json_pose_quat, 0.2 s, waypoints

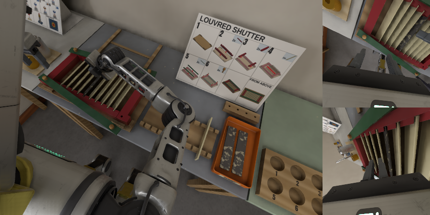R 455 183 955, 9 70 -71, -8 -71 -71, 13. L 354 322 1043, 0 0 -100, 16 -99 0, 60. Base. Camera 127 -220 1486, 45 11 -89, 34 -94 6
{"right": {"position": [0.455, 0.183, 0.955], "rotation": [0.380, -0.923, 0.053, -0.027], "gripper": 0.013}, "left": {"position": [0.354, 0.322, 1.043], "rotation": [0.002, 0.997, 0.081, 0.001], "gripper": 0.060}, "base": [0.000, 0.000, 0.000]}

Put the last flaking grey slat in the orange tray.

{"right": {"position": [0.450, 0.137, 0.945], "rotation": [0.380, -0.923, 0.051, -0.023]}, "left": {"position": [0.354, 0.322, 1.042], "rotation": [0.000, 0.997, 0.076, -0.002]}}
